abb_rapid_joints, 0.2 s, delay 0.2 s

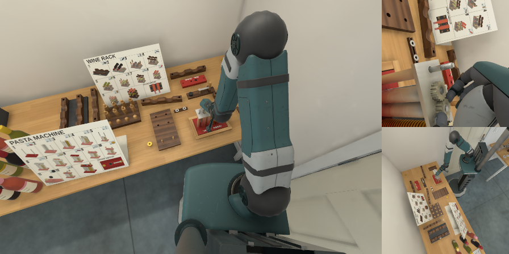R joints -15 42 136 -42 -38, 489 106 162, 31 -30 -90, 72 70 1, 10, tips 17 29 107, 18 63 108, 6 45 66. Torso joints 798. Base. Head 4 64. Camera 2 177 929, 44 3 -90, 6 -100 0
MoveAbsJ [-15.0,42.1,135.9,-42.4,-37.6], vmax, fine, tool0;
g_MoveTo 10.3;
Set_thumb [17.1,28.5,106.6];
Set_index [17.6,63.1,108.3];
Set_middle [6.5,44.6,66.1];
Set_torso [798.4];
Set_base [0.0,0.0,0.0];
Set_head [3.7,63.6];

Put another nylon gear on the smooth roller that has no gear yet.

g_MoveTo 16.5;
Set_thumb [16.6,23.4,107.3];
Set_index [17.0,67.6,108.6];
Set_middle [6.5,44.6,65.6];
